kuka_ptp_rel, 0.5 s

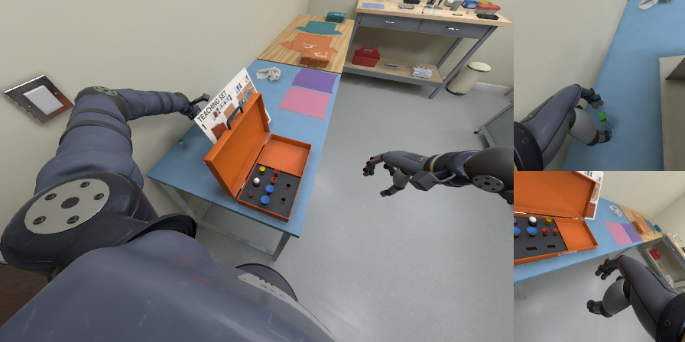R joints 96 52 -99 117 -104 50 -153, 503 -115 231, 0 1 -100, 71 70 0, 52, tips 15 13 124, 24 81 125, 6 80 126, -10 40 66, -22 39 59. L joints 80 65 -118 52 87 -24 53, 580 659 57, 13 -13 -98, -68 -74 0, 52, tips 15 -13 125, 24 -80 126, 7 -80 125, -10 -40 66, -21 -39 59. Torso joints 736. Base. Head 32 54. Camera 112 38 637, 50 30 -81, 52 -85 0

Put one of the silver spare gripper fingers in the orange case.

R: GRIP(52.2)
L: PTP_REL {A1 -2.54, A2 -1.48, A3 0.13, A4 -2.00, A5 0.08, A6 1.99, A7 0.66}
L: GRIP(51.9)
